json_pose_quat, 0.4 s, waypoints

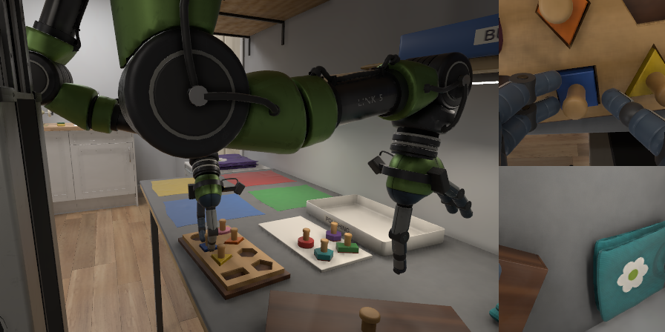R 482 -221 947, 48 0 -88, 88 0 48, 126, tips 0 -75 146, 12 74 147, -12 74 147. L 229 120 844, 2 1 -100, -16 -99 -2, 32, tips 0 25 145, 12 -24 146, -12 -24 147. Base. Camera 26 -508 1147, 43 88 -20, 90 -43 1
{"right": {"position": [0.482, -0.221, 0.947], "rotation": [0.175, 0.685, 0.685, 0.174], "gripper": 0.126, "thumb": [0.000, -0.075, 0.146], "index": [0.012, 0.074, 0.147], "middle": [-0.012, 0.074, 0.147]}, "left": {"position": [0.229, 0.120, 0.844], "rotation": [0.008, -0.997, 0.080, -0.008], "gripper": 0.032, "thumb": [0.000, 0.025, 0.145], "index": [0.012, -0.024, 0.146], "middle": [-0.012, -0.024, 0.147]}, "base": [0.000, 0.000, 0.000]}

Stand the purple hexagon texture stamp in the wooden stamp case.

{"left": {"position": [0.230, 0.120, 0.856], "gripper": 0.031, "index": [0.012, -0.023, 0.146], "middle": [-0.012, -0.023, 0.147]}}
